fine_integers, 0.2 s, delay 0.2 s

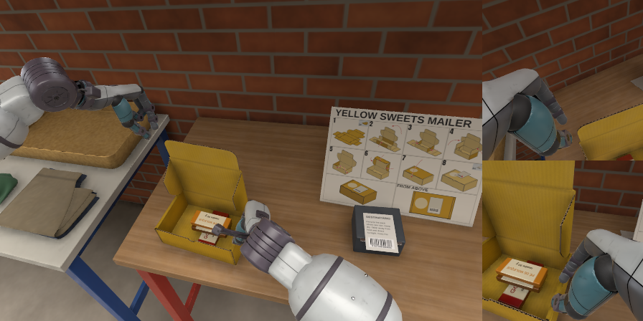R 687 49 99, 2 47 -88, 100 0 2, 12, tips 22 35 154, 23 80 156, 9 55 93. L 783 304 348, 5 -27 -96, -100 1 -6, 4, tips 21 -41 153, 24 -75 155, 8 -54 93. Base. Camera 264 -197 835, 65 31 -69, 32 -94 -12
68690,4874,9947,-19523,-19535,-5123,1170,2195,3525,15359,2302,7995,15553,895,5476,9261,78256,30352,34846,20803,-21132,3469,384,2113,-4057,15338,2363,-7531,15523,844,-5430,9311,0,0,0

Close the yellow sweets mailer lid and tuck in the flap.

68713,5141,8464,-19538,-19500,-4929,1419,2048,3569,15360,2201,8597,15553,892,5397,9189,77872,21938,35957,22006,-22808,991,425,2104,-4005,15358,2349,-7565,15530,841,-5391,9270,2,-1,1
